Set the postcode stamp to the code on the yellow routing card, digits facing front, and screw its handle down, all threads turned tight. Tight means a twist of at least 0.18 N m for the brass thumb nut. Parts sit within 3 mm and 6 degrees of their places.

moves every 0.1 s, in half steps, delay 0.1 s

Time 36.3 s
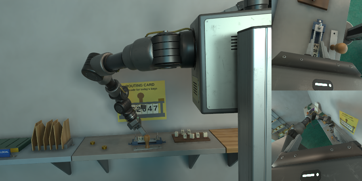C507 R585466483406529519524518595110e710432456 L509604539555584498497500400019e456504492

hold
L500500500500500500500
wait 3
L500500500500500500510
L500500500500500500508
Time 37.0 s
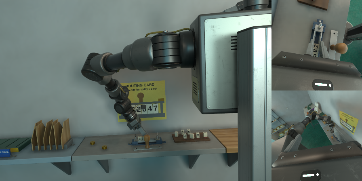C507 R585466483406529519524518595110e710432456 L509604539555584498497500400019e456504492

hold
hold
L500498500
L498492500
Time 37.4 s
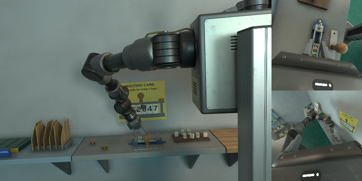C507 R584466483406529519524518595110e710432456 L509604539555584498497500400027e456504492

L498480500
L500460500500498500500
L508446499500494500500
L528442501500484500500
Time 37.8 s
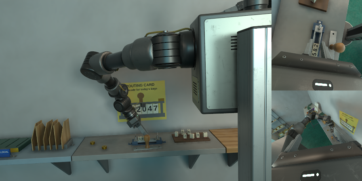C507 R584466483406529519524518595110e710432456 L509600539555584499497500400027e454502491

L552452500498470500500
L579468503498454500500
L599482505500442500500
L607494504500438500500
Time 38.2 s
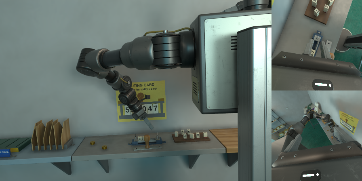C507 R584466483406529519524518595110e710432456 L518590539554584509518500402027e451499488

L611500504502434500500e541518544
L609506504500434500500
L609508506500436500500
L605510505500436500500
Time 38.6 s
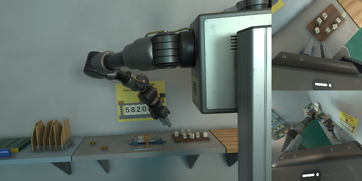C507 R584466483406529519524518595110e710432456 L541590540544584532559500419027e459503496

L607508506502436500500
L607510504500436500500e677506593
L605508507500436500500
L605506507502436502500
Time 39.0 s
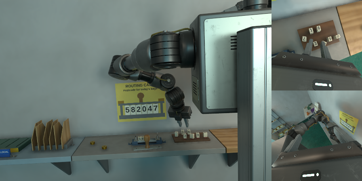C507 R584466483406529519525518595110e710432456 L563593540526584547588499453027e487507514

L603508505502438502500e729496535
L585514505500448502500e700480510
L559520504500460502500e650480496
L528520503500476502500e584494493
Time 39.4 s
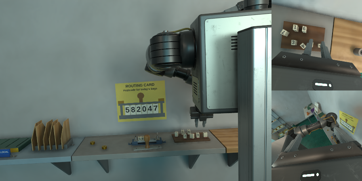C507 R585466483406529519524518595110e710432456 L584595541505584554600499493027e530506521

L508518501
hold
hold
L500500500
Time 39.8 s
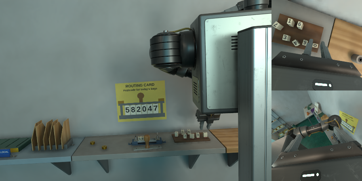C507 R584466483406529519524518595110e710432456 L587598541499584554600500503027e540506520

hold
hold
hold
hold
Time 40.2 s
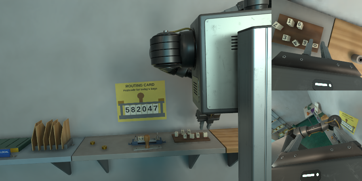C507 R585466483406529519524518595110e710432456 L588598541498584554600500503027e540506520

L498506500
L500514500
L502522500
L502526498
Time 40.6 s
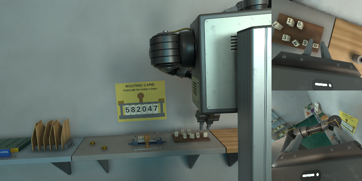C507 R585466483406529519524518595110e710432456 L587599542498584554600500503027e540507520

L500524500
L500518500
L500510500
hold
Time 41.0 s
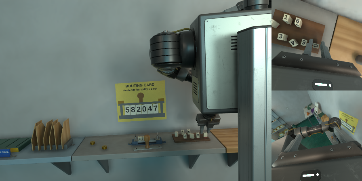C507 R585466483406529519524518595110e710432456 L588604542498584554600500503027e541510519

hold
L500498500500500500488
hold
hold
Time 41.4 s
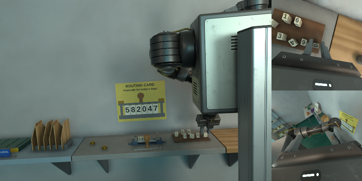C507 R585466483406529519524518595110e710432456 L588605541498584554600500503023e541511519

L500500498500500500492
hold
hold
L500500500500500500504
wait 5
L498490500
L494476501500502500500
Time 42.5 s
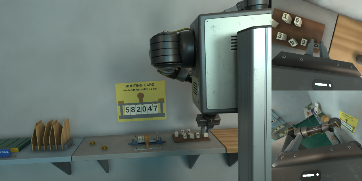C507 R585466483406529519524518595110e710432456 L588605541498584554600500503019e541511519

L482458500500512500500
L464446498500524500500
L433450497500542500500
L409464496500556500500e323454497
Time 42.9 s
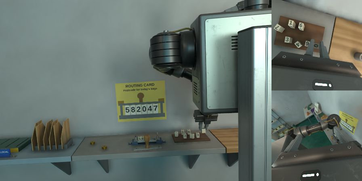C507 R585466483406529519524518595110e710432456 L584597541503584554600500495019e534504521

L395480495498562500500e294462478
L397488493498564498500e291476451
L395488493500568498500e289492425
L391488494500572498500e302504403
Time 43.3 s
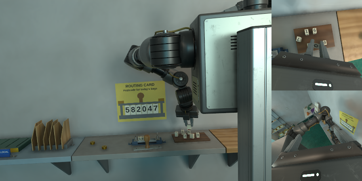C507 R584466483406529519524518595110e710432456 L564592541523585548590501455019e496496518

L387488496500574498500e329516390
L383490495500574498500
L379494495500576498500
L383496497500574498500
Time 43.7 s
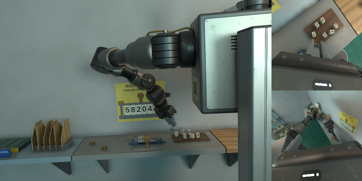C507 R585466483406529519524518595110e710432456 L541589540544584530556500417019e461498498

L391506498500568500500e468498465
L403522497500562500500
L429540496498546500500
L455550497500528500500
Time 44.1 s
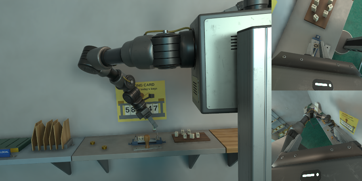C507 R585466483406529519524518595110e710432456 L519591539554584506510500401019e453497490

L480546498500512502500
L494532499
L500516502
hold
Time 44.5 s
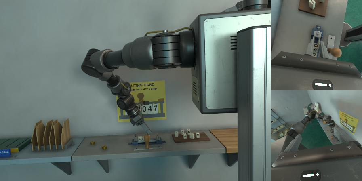C507 R584466484406529519524518595110e710432456 L513599539555584498497500400019e456500493

L500500500
hold
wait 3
L500500500
L500504500
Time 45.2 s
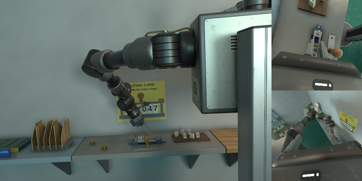C507 R585466483406529519524518595110e710432456 L513600539554584499497500400019e456501493

L500510500
L498512500
L498512500
L498510498
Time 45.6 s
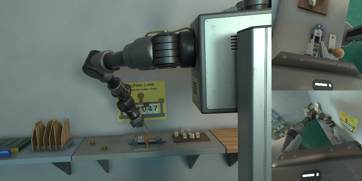C507 R585466483406529519524518595110e710432456 L513602539554584499497500400019e457502493

L498510498
L498510500
L498510500
L498506500
